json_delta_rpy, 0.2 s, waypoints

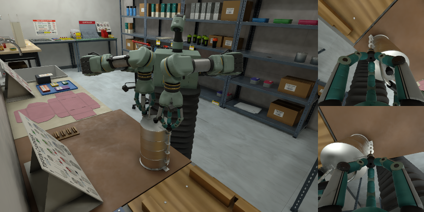R 426 -137 1100, 0 0 -100, -100 -3 0, 18, tips 0 -17 147, 15 7 146, -15 9 146. L 542 -15 1100, 0 0 -100, 52 -85 0, 19, tips 0 18 147, 15 -9 147, -15 -7 146. Base. Camera 1208 -11 1499, -90 -7 -43, -9 100 4

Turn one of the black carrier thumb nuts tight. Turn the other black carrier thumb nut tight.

{"right": {"position": {"x": 0.6, "y": 0.8, "z": -2.3}, "rotation": {"roll": 0.0, "pitch": 0.1, "yaw": -40.5}, "thumb": {"thumb_x": 0.0, "thumb_y": 0.2, "thumb_z": 0.0}, "index": {"index_x": -0.4, "index_y": 1.8, "index_z": 1.0}, "middle": {"middle_x": -0.2, "middle_y": -0.3, "middle_z": 0.0}}, "left": {"position": {"x": 1.1, "y": -0.2, "z": -3.2}, "rotation": {"roll": 0.0, "pitch": 0.1, "yaw": -40.5}, "thumb": {"thumb_x": 0.0, "thumb_y": -0.9, "thumb_z": -0.4}, "index": {"index_x": 0.0, "index_y": 0.3, "index_z": 0.0}, "middle": {"middle_x": 0.0, "middle_y": -2.1, "middle_z": 0.7}}, "base": {"forward": -0.1, "left": -0.1, "turn_left": 0.0}}
